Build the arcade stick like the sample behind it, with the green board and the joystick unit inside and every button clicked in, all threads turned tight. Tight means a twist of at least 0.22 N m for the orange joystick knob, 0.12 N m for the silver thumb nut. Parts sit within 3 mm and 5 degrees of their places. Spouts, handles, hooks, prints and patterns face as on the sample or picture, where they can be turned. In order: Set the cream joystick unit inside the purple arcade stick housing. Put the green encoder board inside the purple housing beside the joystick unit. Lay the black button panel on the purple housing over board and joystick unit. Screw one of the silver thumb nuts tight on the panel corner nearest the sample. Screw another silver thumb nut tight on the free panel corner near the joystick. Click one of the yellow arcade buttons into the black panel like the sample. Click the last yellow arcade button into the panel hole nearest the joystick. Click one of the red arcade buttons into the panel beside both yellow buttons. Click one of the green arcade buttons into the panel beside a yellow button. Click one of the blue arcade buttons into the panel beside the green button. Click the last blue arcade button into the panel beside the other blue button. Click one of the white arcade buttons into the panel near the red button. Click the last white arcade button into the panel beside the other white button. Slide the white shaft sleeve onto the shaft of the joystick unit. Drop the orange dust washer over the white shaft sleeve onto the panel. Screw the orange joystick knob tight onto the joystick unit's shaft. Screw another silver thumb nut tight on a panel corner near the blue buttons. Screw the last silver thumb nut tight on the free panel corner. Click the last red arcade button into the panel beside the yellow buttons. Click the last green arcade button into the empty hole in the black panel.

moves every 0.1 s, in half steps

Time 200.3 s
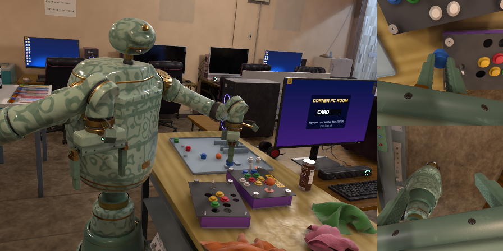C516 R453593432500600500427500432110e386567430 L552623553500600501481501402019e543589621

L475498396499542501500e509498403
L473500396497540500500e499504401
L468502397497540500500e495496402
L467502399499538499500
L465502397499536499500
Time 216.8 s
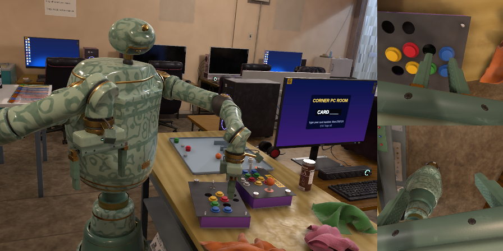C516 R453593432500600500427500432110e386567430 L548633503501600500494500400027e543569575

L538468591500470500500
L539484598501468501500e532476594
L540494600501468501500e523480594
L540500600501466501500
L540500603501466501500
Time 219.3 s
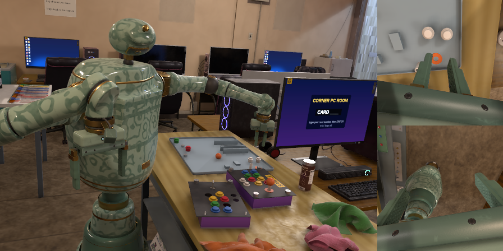C516 R453593432500600500427500432110e386567430 L602633639500600500600500496027e534563657

L515552533
L505540511
L500520500500500500500
L499506499
hold
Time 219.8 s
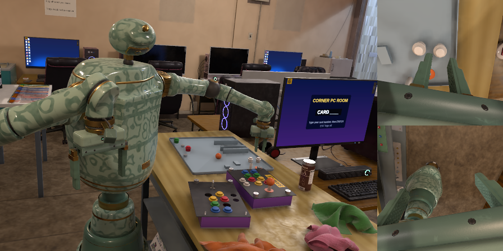C516 R453593432500600500427500432110e386567430 L604642643500600500600500499027e535567655

hold
hold
hold
L500512500
L500526500
L500534500
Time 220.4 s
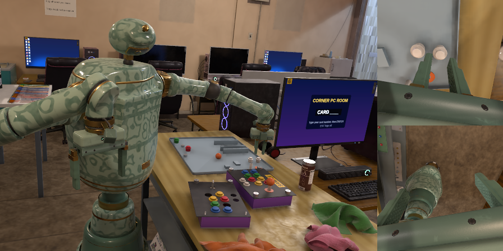C516 R453593432500600500427500432110e386567430 L604646643500600500600500499027e536568654

L500534500
L500526500
L500520500e504502490
hold
hold
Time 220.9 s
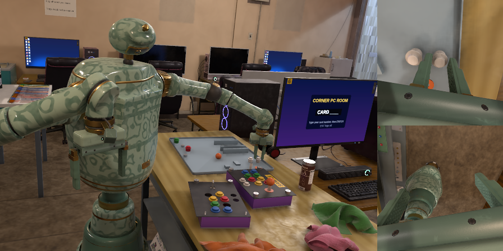C516 R453593432500600500427500432110e386567430 L604652643500600500600500499027e537570651

hold
L500500500500500500474
hold
hold
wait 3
L499476501
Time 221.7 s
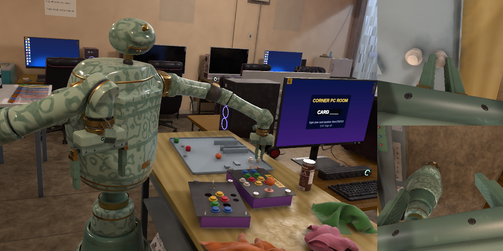C516 R453593432500600500427500432110e386567430 L604651643500600500600500499016e537570651

L499448499
L497420494
L495404486500502500500
L484410463500508500500
L474424439501516501500
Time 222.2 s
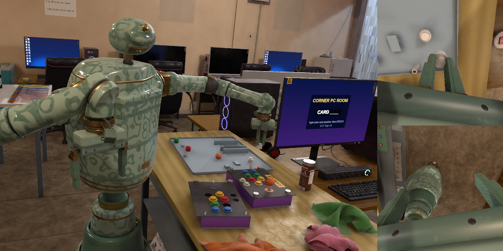C516 R453593432500600500427500432110e386567430 L602629637501600501600499495016e534562658

L466444419501524501500
L462464406499530501500
L460480400499532501500e510488487
L458490396500534503500e519490476
L458494396500536503500e522496471
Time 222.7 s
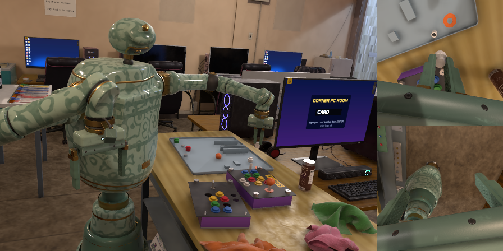C516 R453593432500600500427500432110e386567430 L591622610500600501594500466016e535558656

L460496397499538501500e523498467
L460496397499538499500
L458496399500538500500
L458496399499538501500
L460496397499538501500
